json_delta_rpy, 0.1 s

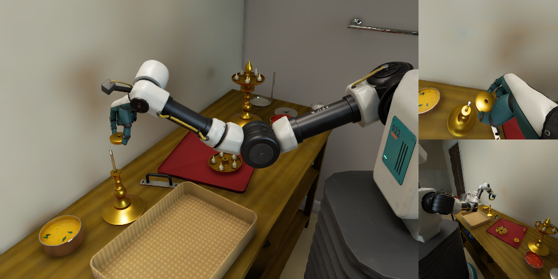R 711 -247 260, 21 18 -96, 66 -75 0, 31, tips 15 15 124, 15 77 125, 6 45 63, -10 43 55, -22 42 51. Base. Camera 423 505 728, 4 -84 -54, -100 -3 -2

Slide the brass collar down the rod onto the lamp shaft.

{"arm": {"position": {"x": 0.8, "y": 2.1, "z": -0.2}, "grip": 0.16}}
